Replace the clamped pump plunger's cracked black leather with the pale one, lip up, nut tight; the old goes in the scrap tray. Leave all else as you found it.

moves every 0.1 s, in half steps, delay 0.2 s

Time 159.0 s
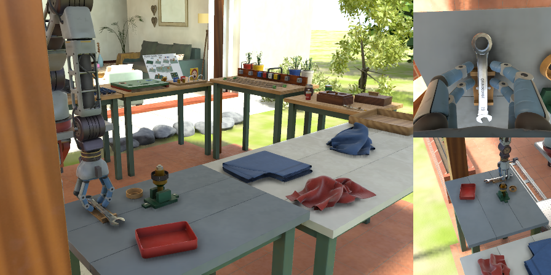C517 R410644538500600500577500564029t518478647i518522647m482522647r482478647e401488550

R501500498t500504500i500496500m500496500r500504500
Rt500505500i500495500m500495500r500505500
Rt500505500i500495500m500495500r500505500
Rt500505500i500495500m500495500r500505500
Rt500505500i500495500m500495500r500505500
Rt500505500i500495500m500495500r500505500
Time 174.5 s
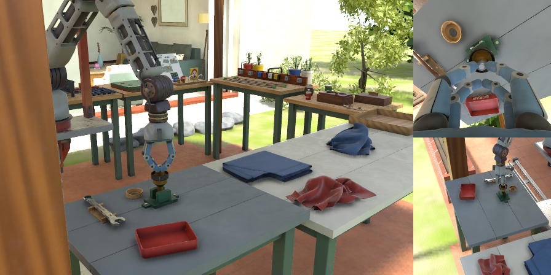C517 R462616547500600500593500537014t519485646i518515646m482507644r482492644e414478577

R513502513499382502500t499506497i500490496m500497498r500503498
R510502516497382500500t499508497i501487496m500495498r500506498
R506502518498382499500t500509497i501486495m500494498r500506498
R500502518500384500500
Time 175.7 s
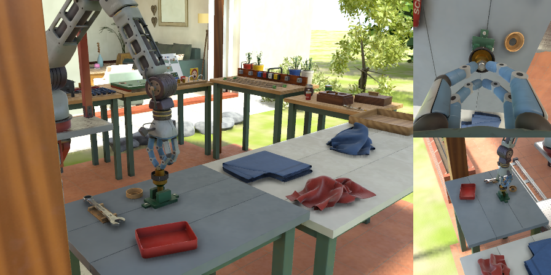C517 R463616555500600500425500566013t519486645i518514646m482506644r482493643e415476581

hold
Rt500505499i501492498m500499500r500501500
hold
Ri500494499
Rt500501500i500493498m500497499r500503499
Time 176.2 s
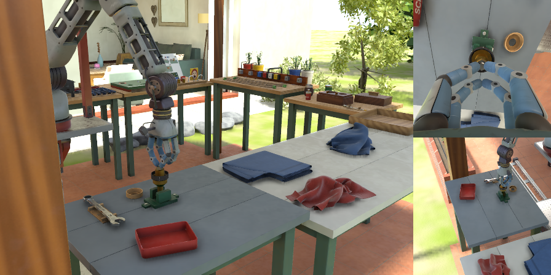C517 R463615555499600500425500566005t519490644i518511645m482506644r482493644e415476581

R501506498501504498500t500499500i500495498m500499499r500501499
R501508498501506498500t500495501i500502500m500506501r500495501
R504508498501522498500t500490502i500508501m500513502r500488502
R507508495500542500500t500488503i500510502m500514503r500487503
R508508491500570500500t500487504i500511503r500490502
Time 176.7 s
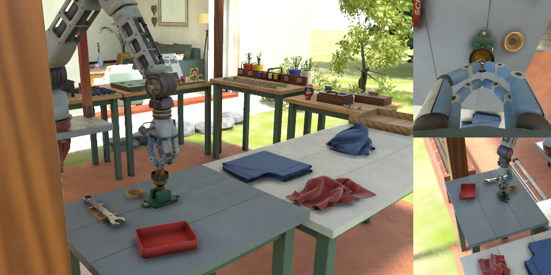C517 R463615555500600500427500568005t518490643i518511644m482509644r482491644e415476581

R509504486501596498500t500492502i500508502
R505500484501610498500t500498500i500503500m500502500
R502500481500614500500t500501500i500500499
R497500482500616500500
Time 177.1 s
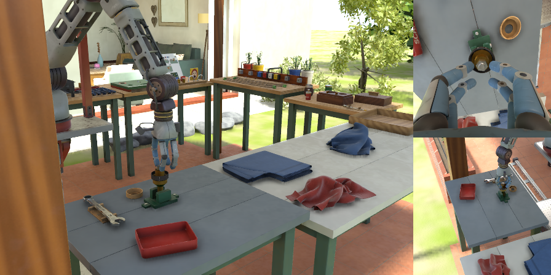C517 R465616553500600500476500597030t518477647i518523647m482521647r482479647e416478579

R494500482500616500500t500501500i500499500
R490500484500614500500
R489500486500614500500
R485500490501616498500
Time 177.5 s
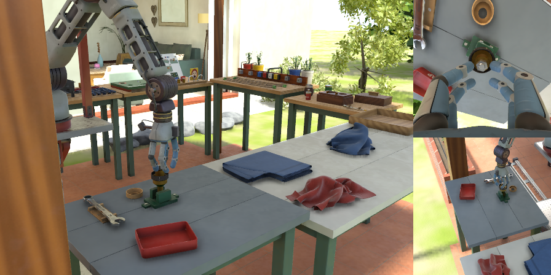C517 R464617548500600500566500575028t518478647i518522646m482521647r482479647e415478578

R484500495501616498500
R481500498500614500500
R482500500502614501500
R482500503500616500500
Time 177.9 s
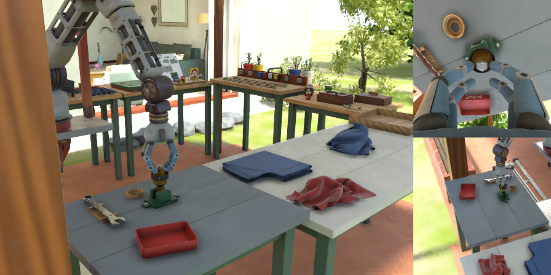C517 R461616547500600500599500510027t518478647i518522647m482521647r482479647e413477577

R484500507500616500500
R487502513501614498500
R489500514501614498500
R492500516502616501500
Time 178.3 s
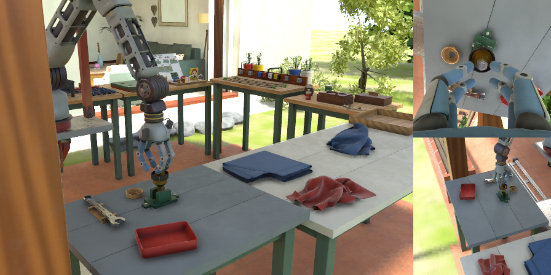C517 R457617548500600500573500432027t518478647i518522647m482521647r482479647e412476577

R496500517502616501500
R500500518500614500500
R503500518500614500500
R506500518500616500500
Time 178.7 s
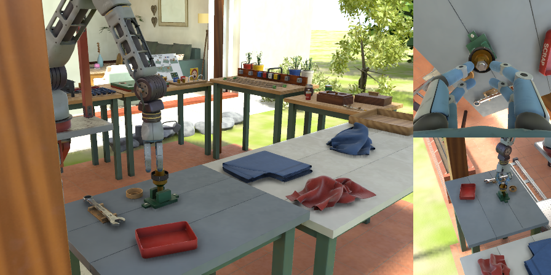C517 R456617552500600500497500400027t518478647i518522647m482521647r482479647e411475579

R510502516500616500500
R513500513501614498500
R515500507501614498500
R512500504500586500500
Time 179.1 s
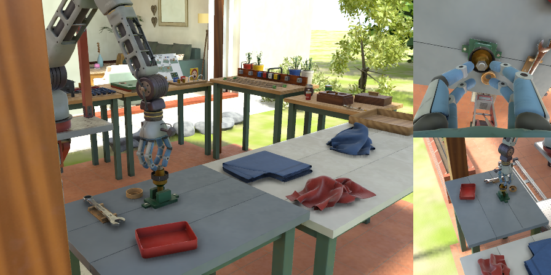C517 R457617555500600500423500437027t518478647i518522647m482521647r482479647e413475581

R507500501502540501500
R503500500
hold
Rt500501500m500499500
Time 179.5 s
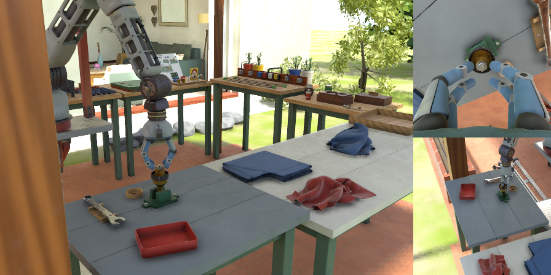C517 R459617556500600501402500481027t518478647i518522647m482521647r482479647e413475581

Rt500504500i500496500m500496500r500504500
R500500500498496499500t500508500i500493500m500495500r500507500
R494500498498464499500t500505500i500490500m500495500r500505500
R488500496500418500500t500506500i500495500m500495500r500505500
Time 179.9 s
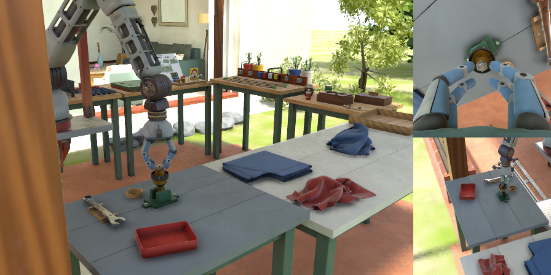C517 R459617556500600500402500480021t518482647i518519647m482518647r482482647e413475581

R485500493499390502500t500500499i500500499m500495500r500505500
R486500489499382502500t500503499i500495498m500497499r500503499
R489500486500380500500t500507497i500487495m500492496r500508496
R492500481500380500500t500512496i500481493m500487494r500513494
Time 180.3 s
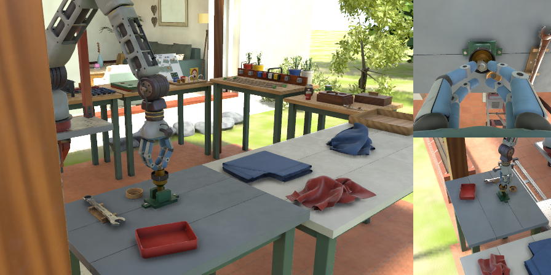C517 R457617555500600500440500420018t519484647i518517647m482513647r482487647e412475580

R497500482500380500500t500513495i500481492m500487494r500513494
R502500481500380500500
R507498482498380499500r500507497
R510498485497378500500
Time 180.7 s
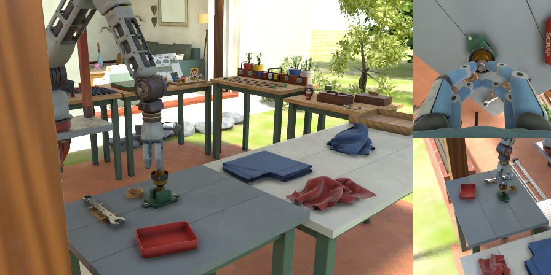C517 R456617551500600501523501403014t519485647i518515647m482506643r482494643e411475578

R513500487497378500500
R516500490500380500500
R516498493500380500500
R518500497500380500500
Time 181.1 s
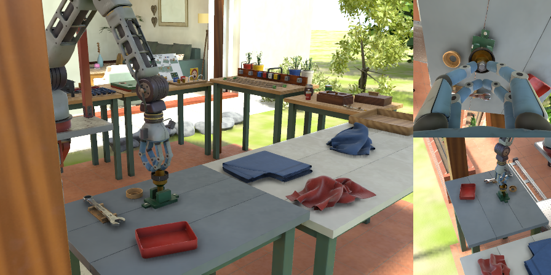C517 R458617548500600500591500458014t518485647i518515647m482506643r482494643e412476577

R519500502499380502500
R519500505499380502500
R515500510500380500500
R513500513500380500500
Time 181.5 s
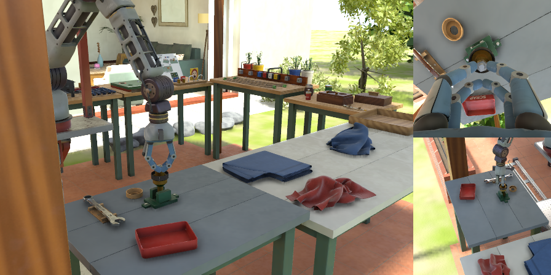C517 R462617548500600500590500544014t519485647i518515646m482506643r482494643e414478577

R510500516500380500500
R506500518500380500500
R503500518500380500500
R499500520500380500500
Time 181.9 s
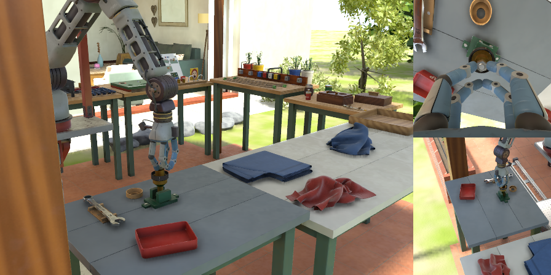C517 R465617551500600500523500597014t518485647i518515646m482506643r482494643e416478579

R495500519500380500500
R492500516500380500500
R491500511500410500500
R496500505500458500500
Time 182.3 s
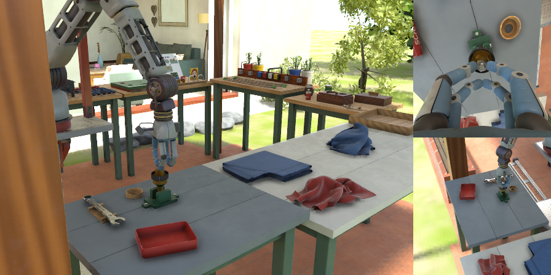C517 R464616554500600500439500579014t519485647i518515646m482506643r482494643e415477581

R499500502
hold
Ri500483494m500493497
R500500500500502500500t500506498i500492498m500497499r500503499
R500500500500506500500t500499500i500499500m500500501r500500501
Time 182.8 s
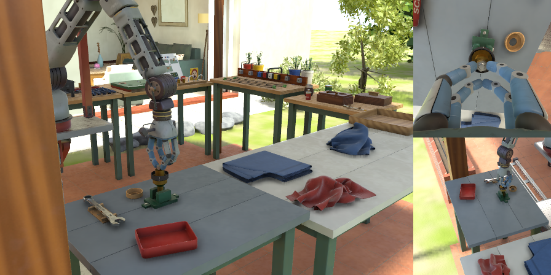C517 R463616555500600500425500566014t519485647i518515646m482506643r482494643e415477581

R501500498500520500500i500501500m500501500r500499500
R504500495500542500500
R508500491500570500500t500500499i500501499m500501499r500499499
R509500486500598500500t500499500i500502500m500502500r500498500
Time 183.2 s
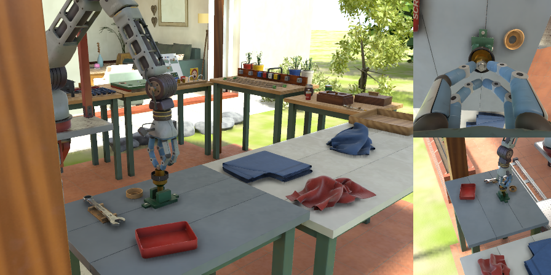C517 R464616555500600500437500577018t519483647i518516647m482508644r482493644e415477581

R507500482500614500500t500495500i500505500m500506501r500494501
R501500480501620498500t500494500i500506500m500510502r500490502
R497500482501620498500m500510502r500490502
R494500482500620500500t500499500i500501500m500508502r500492502
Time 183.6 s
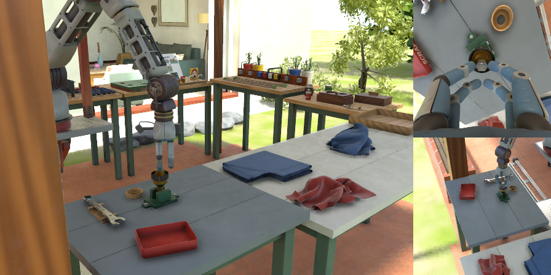C517 R465616551500600500511500599026t519479647i518520647m482512644r482488644e416478579

R490500484500620500500t500501500r500495502
R486500486500620500500t500502500m500503501r500497501
R485500490500620500500
R482500493501620498500r500499500
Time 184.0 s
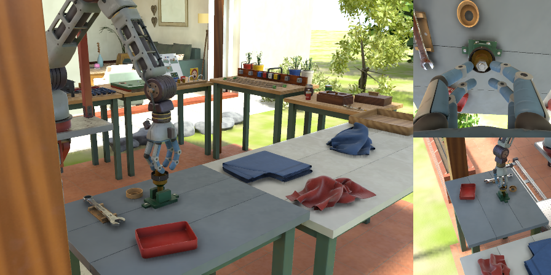C517 R463616548500600500584500554028t519478647i518522647m482520646r482480647e414478577

R480498499501620498500r500499500
R480500502500620500500
R484500507500620500500
R484500510501620498500
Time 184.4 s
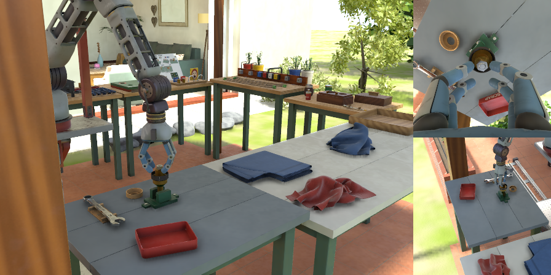C517 R459616547500600500595500469027t519479647i518522647m482521646r482479647e412476577

R486500514501620498500
R490500515502620501500
R495500519502620501500
R498500519500620500500
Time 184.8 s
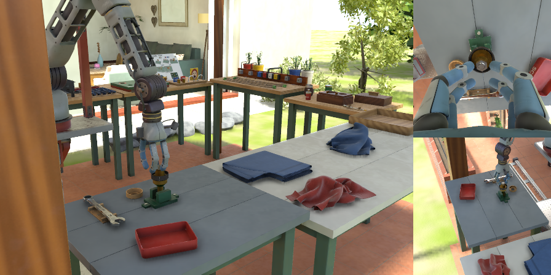C517 R456616550500600500525500403027t519479647i518522647m482521646r482479647e411475578

R502500520500620500500
R506500518501620498500
R510500516501620498500
R513500513500620500500
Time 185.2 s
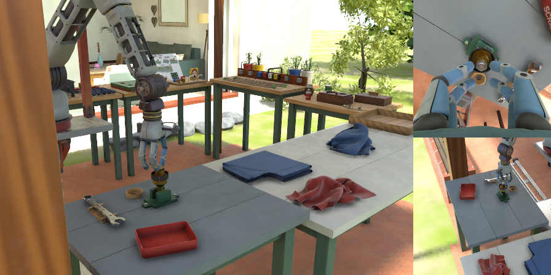C517 R456616554500600500450500414027t519479647i518522647m482521646r482479647e412474580

R517500511500620500500
R518500507500620500500
R514500501501590498500
R507500498501542498500
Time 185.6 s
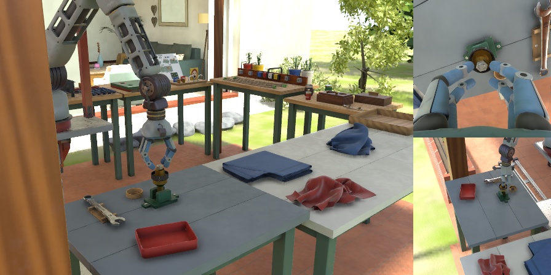C517 R459616556500600500401500484027t519479647i518522647m482521646r482479647e413475582

R501500498
hold
Rt500501500i500499500
R500500500500496500500t500504500i500496500m500497500r500504500
R499500502500492500500t500506500i500492500m500493500r500507500
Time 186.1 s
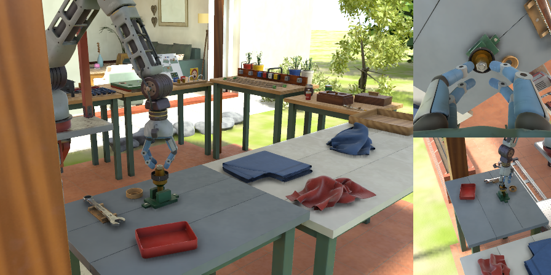C517 R460616556500600500400500503027t519479647i518521647m482521646r482479647e414475581

R494500501499464502500t500506500i500495500r500510500
R488498498499422502500t500506500i500494500r500505500
R484498495500394500500t500501500i500499500m500495500r500505500
R485500490500386500500t500504498i500493497m500496498r500504498
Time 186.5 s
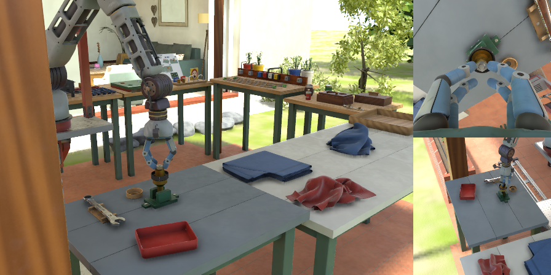C517 R460616556500600500401500483017t519484647i518517647m482515647r482486647e413475581

R486500489500386500500t500509496i500486495m500490496r500510496
R489500486499384502500t500513494i500481492m500486493r500514493
R493500484499384502500m500489495
R497500482500384500500t500514495i500482492m500491496
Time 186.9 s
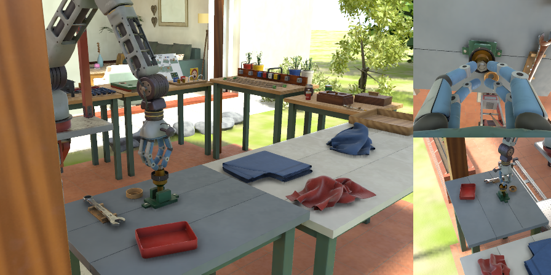C517 R457616554500600500446500416015t519485647i518516647m482508644r482493644e412474580

R500498482500386500500t500513495
R504498483500386500500
R508500484500384500500
R511500486500384500500
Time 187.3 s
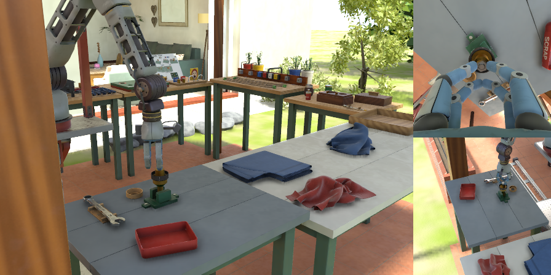C517 R456616550500600500528500404014t519485647i518515647m482506643r482494643e411475578

R514498489498384499500
R515498491498384499500
R517500495499386502500
R518500500499386502500
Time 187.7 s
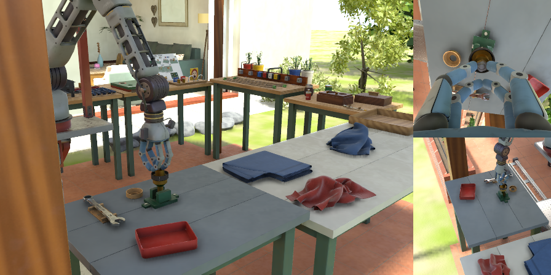C517 R458616548500600500591500459014t519485647i518515647m482506643r482494643e412476577

R517500504500384500500
R516500505500384500500
R515500510500386500500
R513500513500386500500
